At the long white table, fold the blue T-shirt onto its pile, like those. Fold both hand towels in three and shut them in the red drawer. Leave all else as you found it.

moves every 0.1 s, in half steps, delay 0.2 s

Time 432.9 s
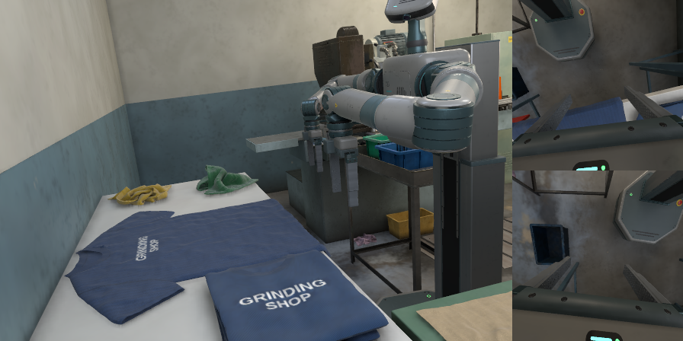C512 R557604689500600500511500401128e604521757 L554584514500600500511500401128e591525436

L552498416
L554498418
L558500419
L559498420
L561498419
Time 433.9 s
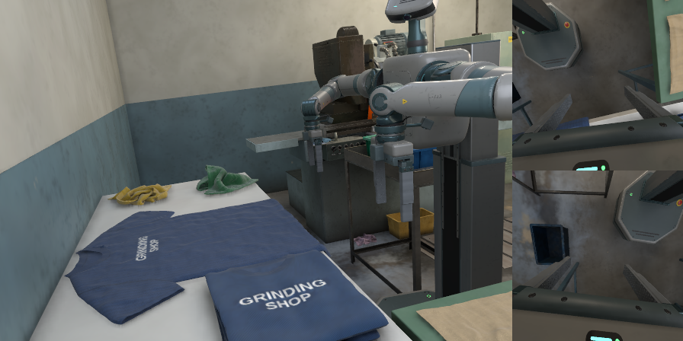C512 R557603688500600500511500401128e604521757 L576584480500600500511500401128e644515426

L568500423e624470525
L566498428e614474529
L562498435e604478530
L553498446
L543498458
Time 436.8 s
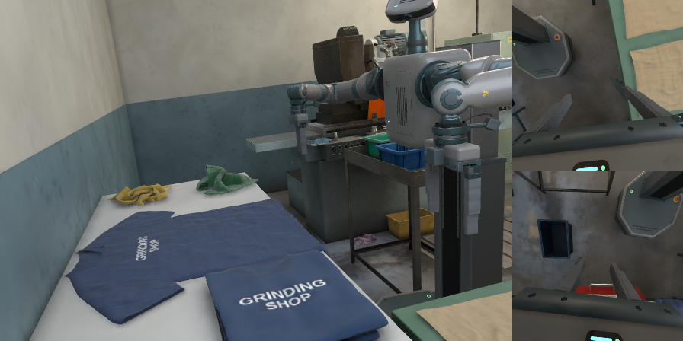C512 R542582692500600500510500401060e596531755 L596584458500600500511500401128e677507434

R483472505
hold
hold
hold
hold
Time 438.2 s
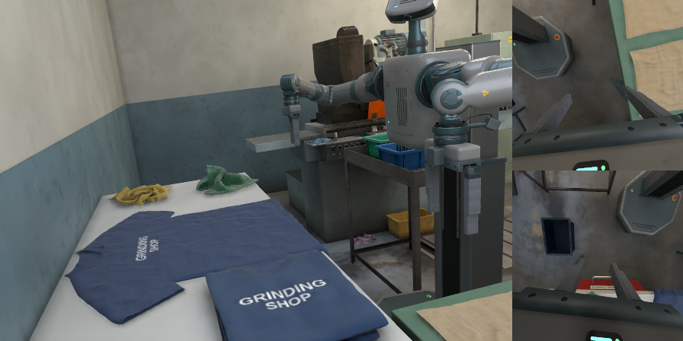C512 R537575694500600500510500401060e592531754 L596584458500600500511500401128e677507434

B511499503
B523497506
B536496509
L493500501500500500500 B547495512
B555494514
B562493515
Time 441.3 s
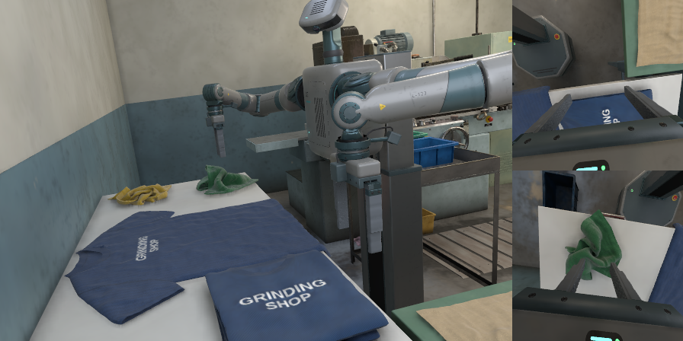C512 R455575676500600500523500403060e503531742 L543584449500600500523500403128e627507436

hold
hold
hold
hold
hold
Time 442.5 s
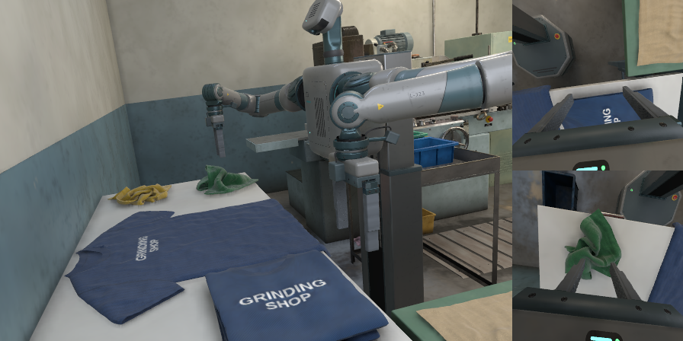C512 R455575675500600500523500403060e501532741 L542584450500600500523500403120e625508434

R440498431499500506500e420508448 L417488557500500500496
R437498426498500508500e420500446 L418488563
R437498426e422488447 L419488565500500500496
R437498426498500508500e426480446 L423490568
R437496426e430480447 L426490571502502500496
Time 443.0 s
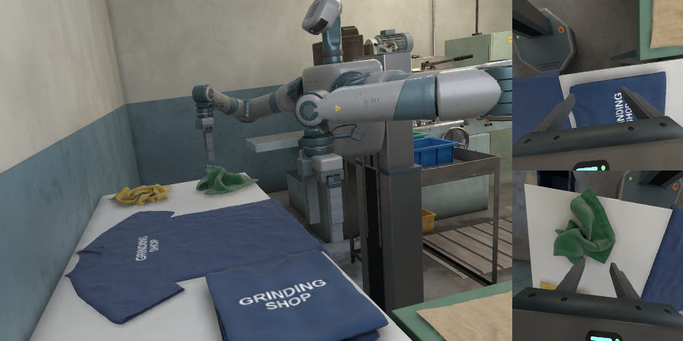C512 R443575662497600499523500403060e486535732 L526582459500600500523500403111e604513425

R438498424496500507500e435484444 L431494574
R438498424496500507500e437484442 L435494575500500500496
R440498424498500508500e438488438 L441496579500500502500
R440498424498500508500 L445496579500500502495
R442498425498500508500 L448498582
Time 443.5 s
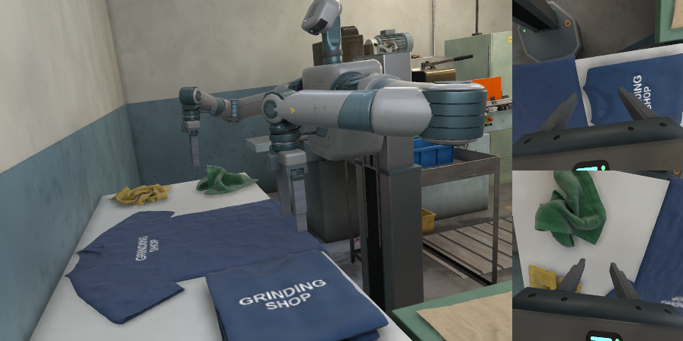C512 R428575645492600498522500403060e469531718 L509580475500600500523500403099e571520421

R442498423498500508500 L449500585502500500496
R442498423498500508500 L450502589
R442500423498500508500 L452502593500500500496
R442500423496500507500 L455504598
R442502423496500509500 L458504599500500500496
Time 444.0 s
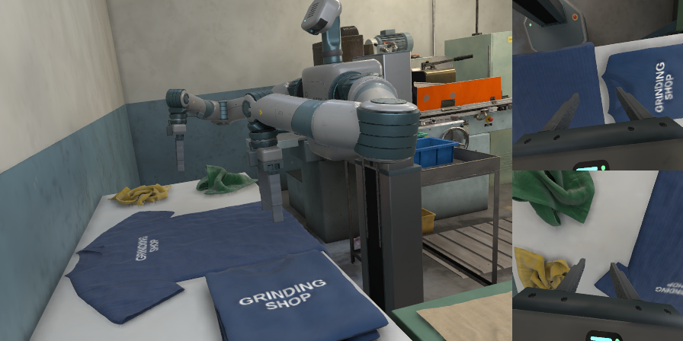C512 R416575629488599498522500403060e457532703 L498581492500600500523500403086e545525425

R442504421498500510500 L462506600
R445506419498500510500 L468506601502500500496
R445510417498500510500 L474506601
R447512418498500510500 L481506600502500500495e396510566
R447514418498500510500 L489506600
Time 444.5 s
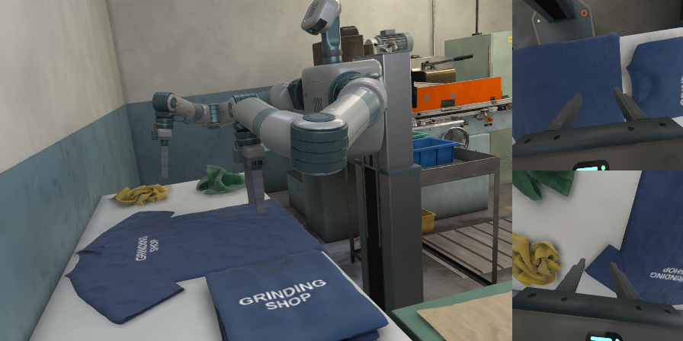C512 R404576612483598496522500403060e449533688 L490582513500600500523499403078e518529437

R447516418498500510500 L497508602500500502496
R447518418498500510500 L505510604
R447520418498500510500 L510510605500502500496e408502585
R447522420498500510500 L515512604502502500500e418502588
R447524420498500510500 L519512605502500500496e421502591
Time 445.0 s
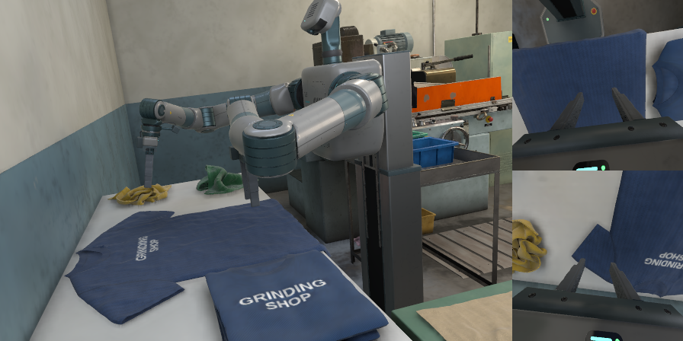C512 R392580596477597495522500403060e444535671 L488584533500600499523499403065e498530453

R448524422498500510500 L525514604502500500500e427516600
R448524422497500512500 L527518603e432520605
R448524424495500511500 L530520601e437512602
R447528426496498509500 L529520597e442488597
R447532428498500508500 L530522593e449488595
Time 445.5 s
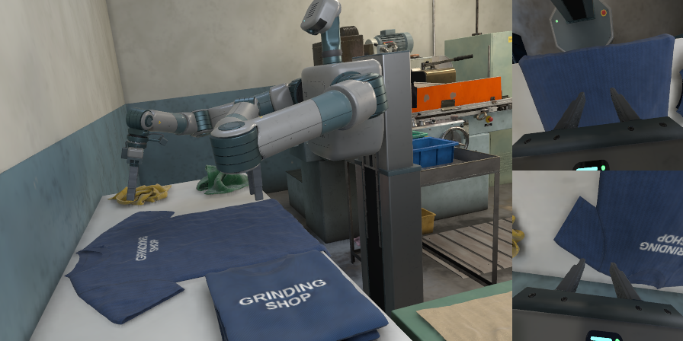C512 R381585579471596494522500402060e441536655 L492587555500600499523499403061e482532474

R446534430498500508500 L532526590
R448538430498500508500 L535534586
R448542432498500508500 L540542583
R451546437 L542546575
R454546442499500506500 L541548569
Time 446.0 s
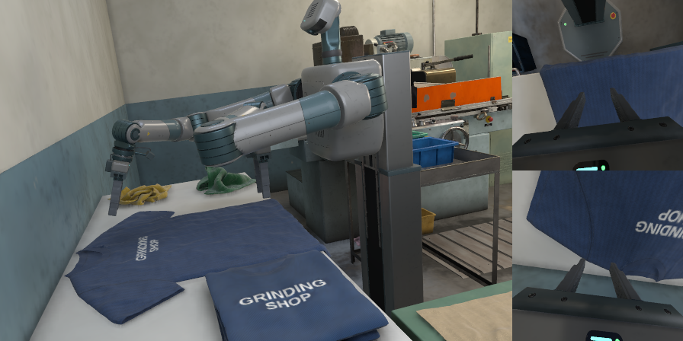C512 R369593564467594492522500403060e441537637 L498593573500600499523499403061e472533496

R462538452499500506500 L536542556
R472530463 L531534544
R483518477 L520518527
hold
R500500500500500502500
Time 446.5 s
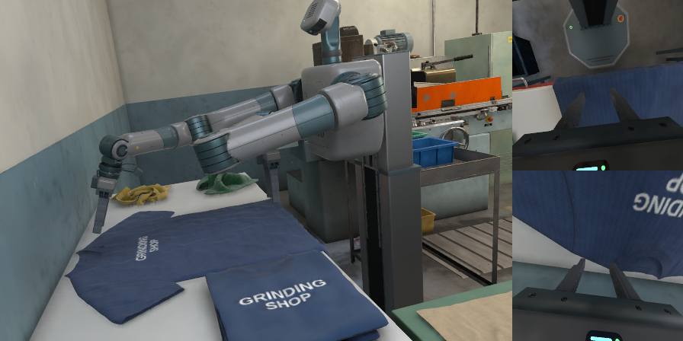C512 R361601554464593492522500403060e443538621 L505602586500600500523500403061e470541511

R502498500 L502500500
hold
hold
hold
hold
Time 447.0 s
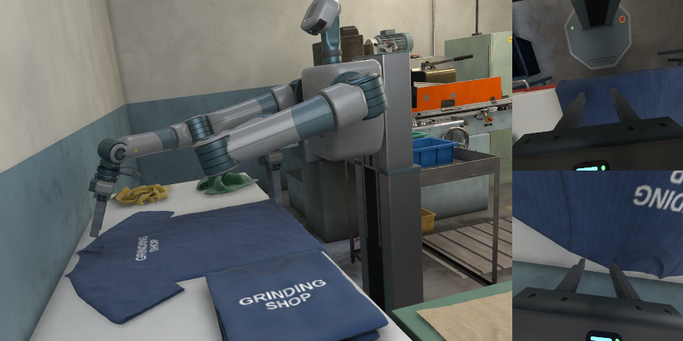C512 R360602553464593492523500403060e444538620 L506603587500600500523500403061e470542511

R504496501 L502498499
hold
R504496501
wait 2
R508502502 L502504500
R514512503 L502514500
R516518504 L502518500
R512516503 L502516500
R508510500 L502510500
R504506499 L502508499
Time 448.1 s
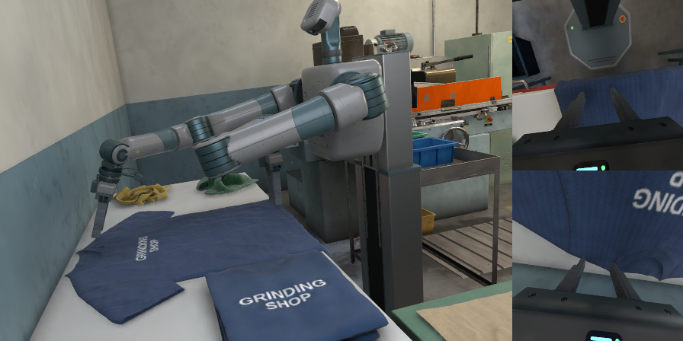C512 R361603553464593492522500403060e443539622 L506604587500600500522500403061e471543511

R504506499 L502506499
R502506500 L502506499
R504506501 L502504500
R504504501 L502504500
R504504501 L502504500
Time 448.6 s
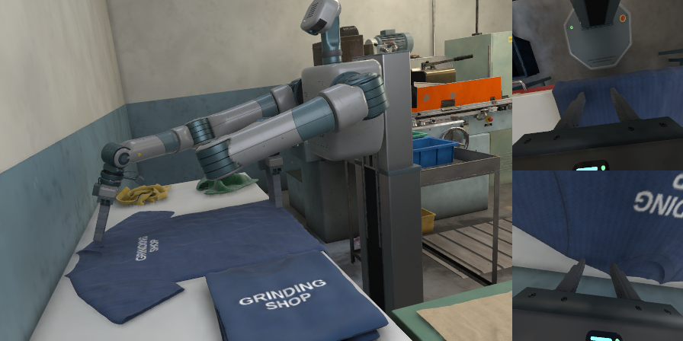C512 R362606553464593492522500403060e444540622 L506606587500600500522500403061e471544510

L502504500
R502502500 L502506500
R502502500 L502506500
hold
R504500501
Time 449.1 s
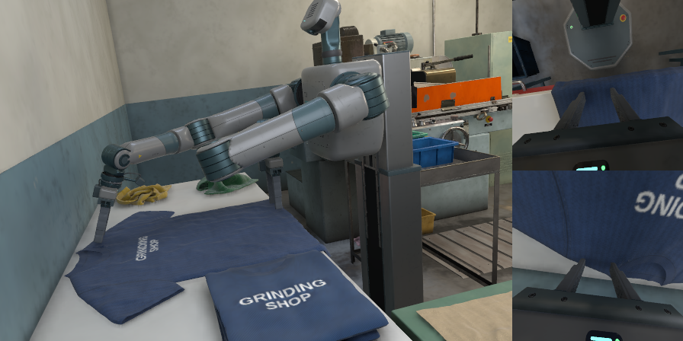C512 R362607554464593492522500403060e444541622 L506608587500600500522500403061e471545510

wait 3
L502500500
R502500500 L502502500
R502504500 L502504500
R504506499 L502506500
R504506499 L502506499
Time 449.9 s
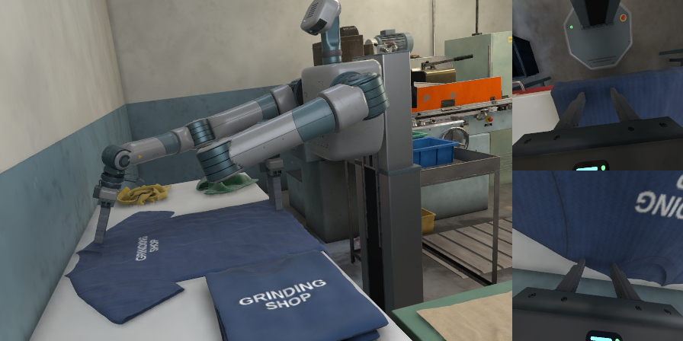C512 R362608554464593492522500403060e444541622 L506609587500600500523500403061e472546510

R504504501 L502506499
R502504500
R502504500 L502504500500500500497
R502504500 L502504500500500500496
L500506500
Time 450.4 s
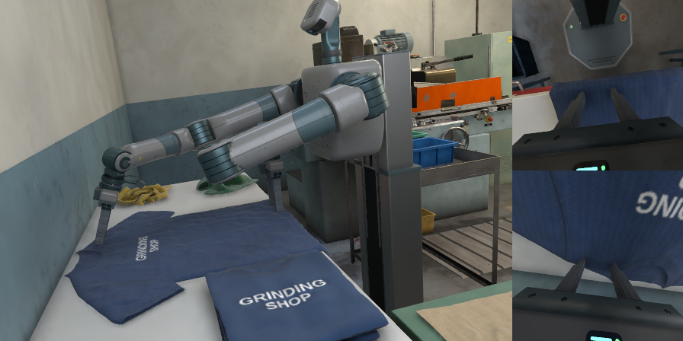C512 R362609553464593492523500403060e444542622 L506610587500600500522500403061e472547510

L500506500500500500503
hold
R502504500 L502504500
hold
hold
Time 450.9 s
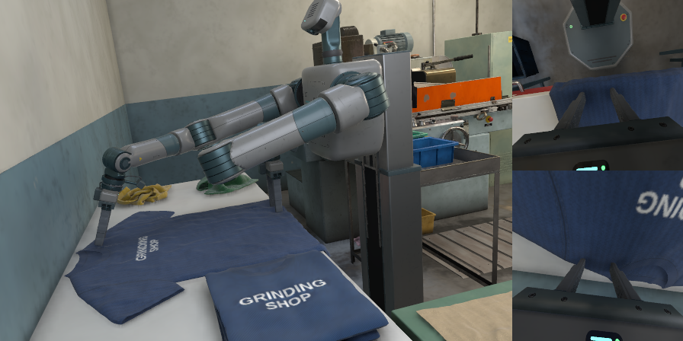C512 R362609553463593492523500403060e444542622 L506610587500600500523500403060e472547510

hold
L502502500
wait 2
R502504500500500500490 L502502500500500500490
R502504500500500500490 L502504500500500500490
R502504500500500500490 L502504499500500500490
L502502499
hold
L502504500
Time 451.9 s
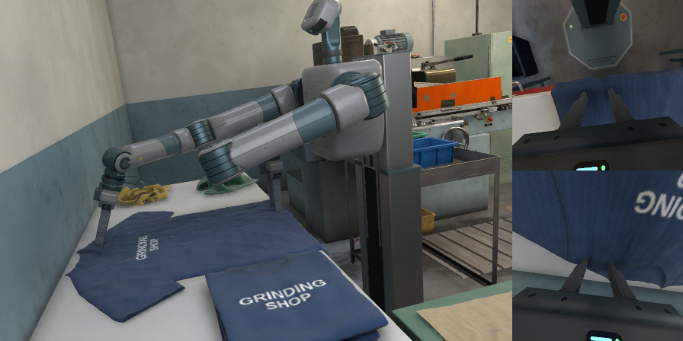C512 R362609553463593492523500403050e444542621 L506610587500600500523500403043e472547510

hold
hold
R503504503500500500492 L502502500500500500492
hold
hold
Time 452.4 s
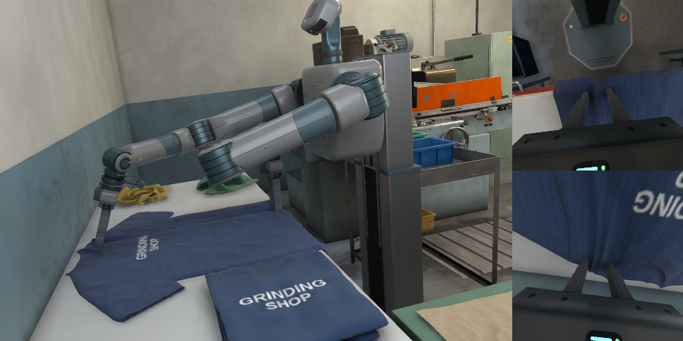C512 R362609553463593492523500403035e444542621 L506610587500600500523500403035e472547510

L502504499
R501504502500500500492 L502504499500500500492
hold
R501504502500500500503
L502502500
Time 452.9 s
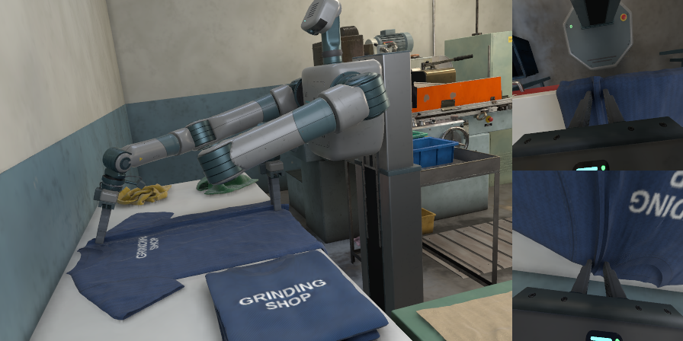C512 R362609553463593491523500403027e444542622 L506610587500600500523500403028e472547510

R501504502500500500490 L502504500500500500492
R504504501500500500490
hold
hold
R502504500500500498492 L502502500500500500492
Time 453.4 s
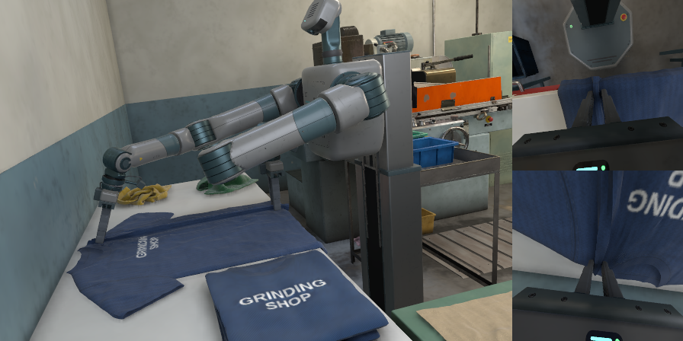C512 R362609553463592491523500403020e444542622 L506610587500600500523500403020e472547510

hold
hold
L502504499
R503504503500500500495 L502504499500500500494
hold
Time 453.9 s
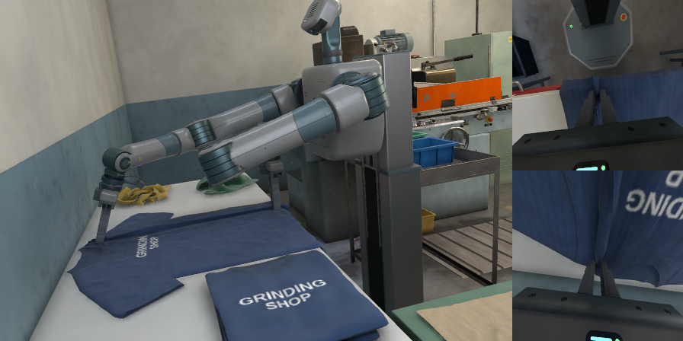C512 R362609553464593491523500403013e444542621 L506610587500600500523500403013e472547510

L502504499500500500503
hold
L502504500500500500495
hold
L502502500
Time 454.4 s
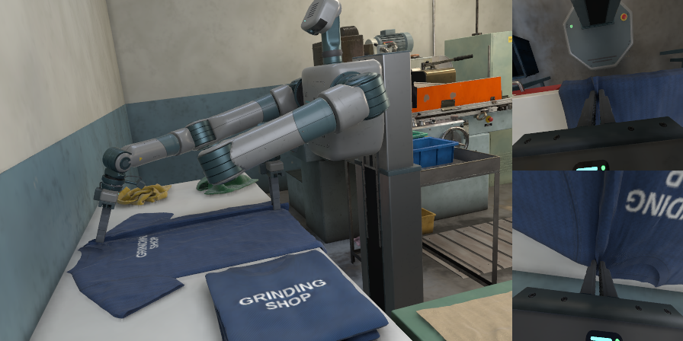C512 R362609553463593491523500403008e444542622 L506610587500600500523500403009e472547510

hold
L502504500
hold
hold
hold
hold
hold
L502502499
hold
L502504500
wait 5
L502502500
hold
L502504500
hold
hold
hold
hold
L502502499
hold
L502504500
hold
hold
hold
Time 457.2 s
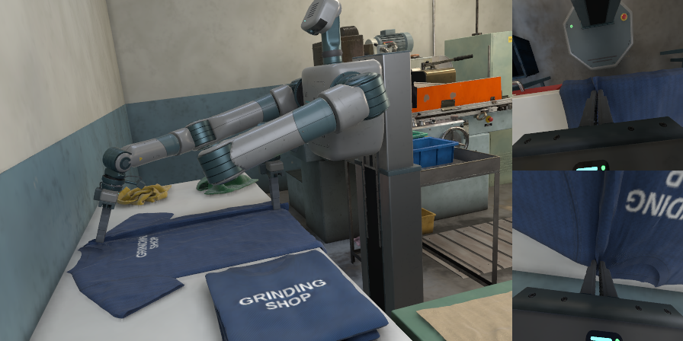C512 R362609553463593491523500403008e444542622 L505610587500600500523500403004e472547510

hold
hold
hold
hold
L502502500
hold
L502504500
hold
hold
hold
hold
hold
hold
L502502499
hold
L502504500
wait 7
R502498500 L502496499
R502490500 L502488499
R503478497 L503478495
R506466491 L504466491
R508452483 L506454483
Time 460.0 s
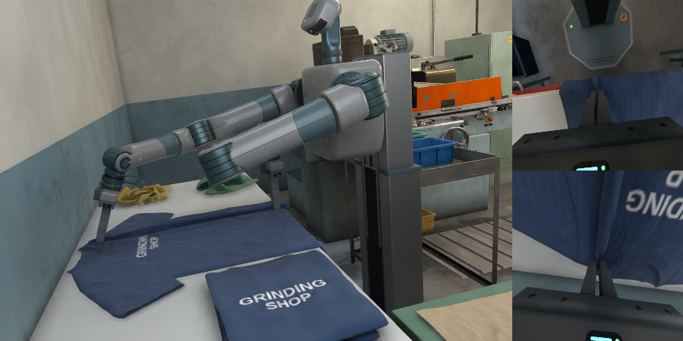C512 R362609553464593491523500403007e444542622 L505609587500600500523500403004e472546510

R509448478 L507448477
R506458481 L506460481
R505474489
hold
hold
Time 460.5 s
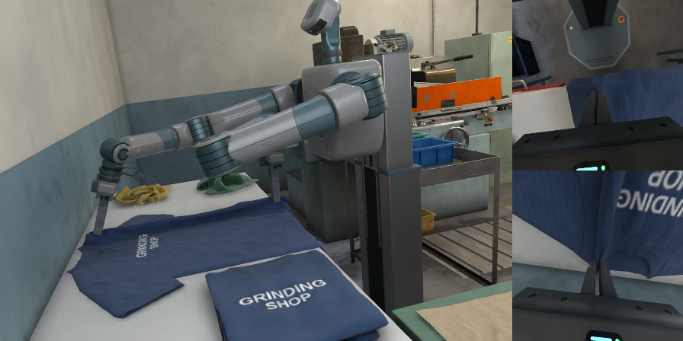C512 R362601550464593491523500403007e444537620 L506601583500600501523501403004e471541507

hold
hold
hold
R504494501 L502494500
R504486501e502490490 L502486500e501486496
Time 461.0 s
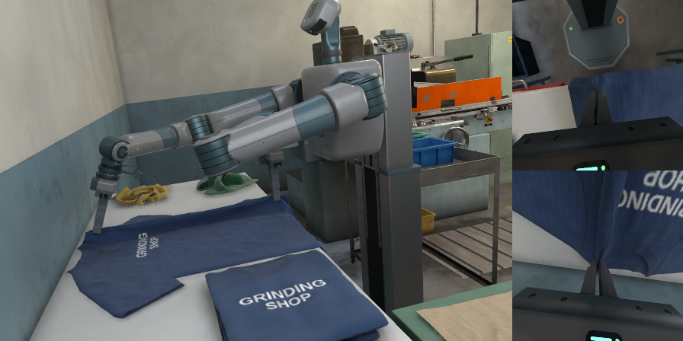C512 R362600550464593491523500403007e444537620 L506601583500600500523500403004e471541507

R504474501e502478490 L502474500e501474496
R502460500e503464488 L504462501e501462494
R504450501e503454488 L504452501e501454494
R502440500e502444490 L504442501e501446494
R504432501e502438492 L502432500e499438496
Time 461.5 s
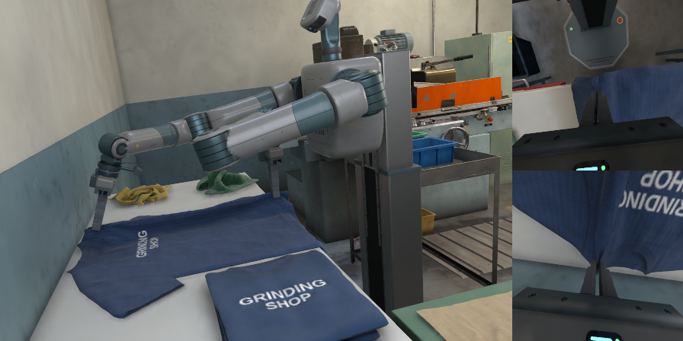C512 R362596550464593491523500403007e444532620 L506596583500600500523500403004e471535508

R502432500e500438492 L502432500e499438494
R504438501e502444490 L502440500e499442494
R502440500e502444490 L502442500e501444494
R502444500e502446490 L502446499e501448494
R502450500e502450490 L502450500e501452494
